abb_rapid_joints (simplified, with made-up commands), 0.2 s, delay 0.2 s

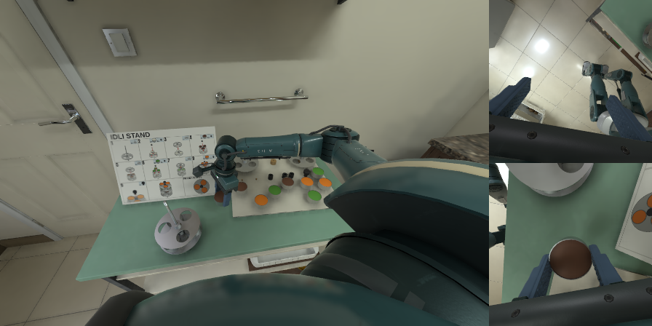R joints 65 49 -80 102 -102 77 -37, 448 -186 111, 0 17 -98, 100 -2 0, 54. L joints 22 135 0 107 138 -99 12, 277 401 502, 0 0 -100, 0 -100 0, 110. Torso joints 422. Base. Head -34 41. Camera 99 -47 598, 62 -42 -66, -56 -83 0
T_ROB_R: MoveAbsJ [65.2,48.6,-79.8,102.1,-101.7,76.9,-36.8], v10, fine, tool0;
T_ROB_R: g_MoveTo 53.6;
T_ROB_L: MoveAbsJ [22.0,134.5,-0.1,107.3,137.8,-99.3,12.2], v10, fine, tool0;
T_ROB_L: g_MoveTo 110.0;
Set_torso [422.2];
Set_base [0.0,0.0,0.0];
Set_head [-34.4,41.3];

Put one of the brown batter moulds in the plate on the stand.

T_ROB_R: MoveAbsJ [69.5,31.9,-80.8,93.5,-101.9,80.8,-33.6], v400, fine, tool0;
T_ROB_R: g_MoveTo 43.7;
T_ROB_L: MoveAbsJ [22.0,134.5,-0.2,107.3,137.8,-99.3,12.2], v10, fine, tool0;
Set_head [-34.3,41.3];
